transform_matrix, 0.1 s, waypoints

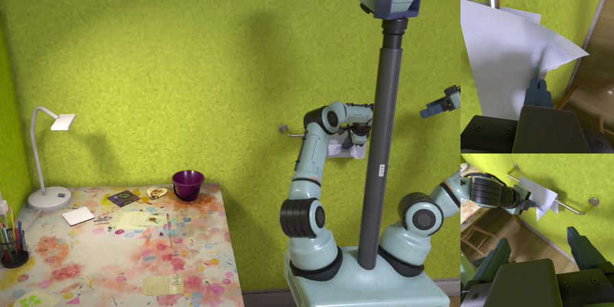R 338 -372 1177, 52 62 -59, 76 -65 -1, 94. L 488 -153 975, 59 8 -80, -81 2 -59, 2. Camera -1046 493 1659, 90 -10 -42, -10 -99 3
right matrix: 0.384 0.763 0.521 0.338 0.445 -0.647 0.619 -0.372 0.809 -0.006 -0.588 1.177; gripper: 0.094
left matrix: 0.031 -0.807 0.589 0.488 -0.996 0.023 0.084 -0.153 -0.081 -0.590 -0.804 0.975; gripper: 0.002

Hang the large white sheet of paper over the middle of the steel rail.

right matrix: 0.391 0.759 0.520 0.338 0.446 -0.651 0.614 -0.372 0.805 -0.008 -0.594 1.176
left matrix: 0.033 -0.811 0.585 0.488 -0.996 0.021 0.086 -0.153 -0.082 -0.585 -0.807 0.969; gripper: 0.000
